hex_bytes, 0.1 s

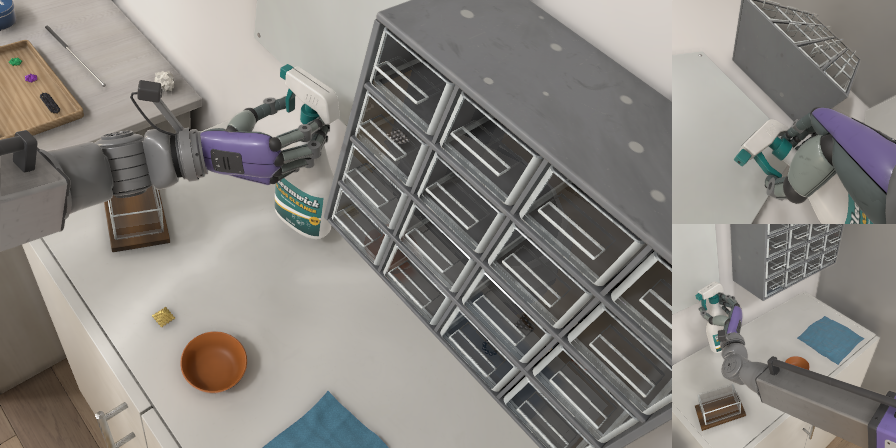R 50 538 591, 67 -6 74, 72 -21 -66, 52, tips 14 14 122, 19 83 123, 4 80 123, -12 79 120, -28 78 107. Camera 760, 14 78 61, 98 -17 0

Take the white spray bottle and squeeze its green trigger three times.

800800800800800800ED980484B7E58017CB7FF80A7ED7FD8007EF800800800800
